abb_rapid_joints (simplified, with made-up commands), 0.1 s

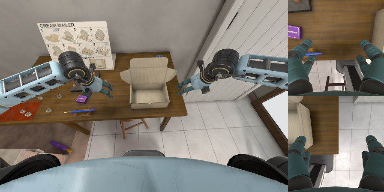R joints 115 67 -123 128 -101 68 -31, 434 -240 141, 26 2 -97, 5 -100 0, 112, tips 19 -66 131, 19 66 131, -19 66 131, -19 -66 131. L joints 62 64 -68 128 -111 89 -29, 422 222 130, 20 1 -98, 1 -100 -1, 92, tips 19 54 132, 19 -54 132, -19 -53 131, -19 54 132. Torso joints 675. Base. Head 0 58. Camera 122 -1 581, 53 0 -85, 0 -100 0
T_ROB_R: MoveAbsJ [114.8,66.9,-122.6,127.7,-101.3,68.4,-31.1], v10, fine, tool0;
T_ROB_R: g_MoveTo 111.7;
T_ROB_R: Set_thumb [18.5,-65.9,131.1];
T_ROB_R: Set_index [18.6,66.1,131.2];
T_ROB_R: Set_middle [-18.6,65.7,131.1];
T_ROB_R: Set_ring [-18.6,-65.9,130.9];
T_ROB_L: MoveAbsJ [62.3,64.2,-67.6,127.6,-111.4,89.4,-29.4], v10, fine, tool0;
T_ROB_L: g_MoveTo 92.1;
T_ROB_L: Set_thumb [18.7,54.3,131.6];
T_ROB_L: Set_index [18.6,-54.0,131.6];
T_ROB_L: Set_middle [-18.6,-53.1,131.2];
T_ROB_L: Set_ring [-18.6,54.2,131.6];
Set_torso [675.2];
Set_base [0.0,0.0,0.0];
Set_head [0.0,58.0];

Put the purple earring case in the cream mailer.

T_ROB_R: Set_thumb [18.5,-65.0,131.4];
T_ROB_R: Set_index [18.6,66.0,131.0];
T_ROB_R: Set_middle [-18.6,66.1,131.0];
T_ROB_R: Set_ring [-18.6,-66.2,130.8];
T_ROB_L: MoveAbsJ [60.6,72.0,-66.5,116.6,-103.9,85.5,-51.1], v500, fine, tool0;
T_ROB_L: g_MoveTo 83.7;
T_ROB_L: Set_thumb [18.8,49.9,131.6];
T_ROB_L: Set_index [18.6,-49.4,131.2];
T_ROB_L: Set_middle [-18.6,-47.7,130.9];
T_ROB_L: Set_ring [-18.6,48.0,131.6];
Set_head [-0.1,57.9];
